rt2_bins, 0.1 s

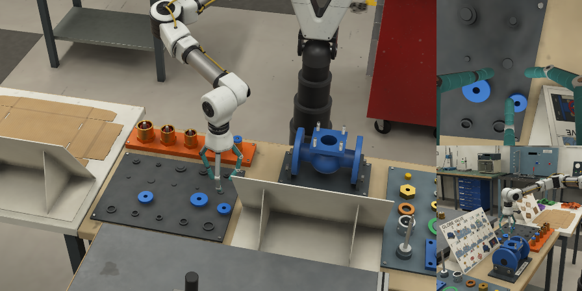R 611 -210 64, -1 1 -100, 40 92 1, 51, tips 0 -32 200, 28 16 200, -28 16 200. Base. Camera 2029 156 1445, -74 -19 -65, -24 97 -2

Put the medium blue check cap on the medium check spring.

0 139 132 126 127 128 131 181 128 128 128 128 128 128 128 128 128 128 128 128
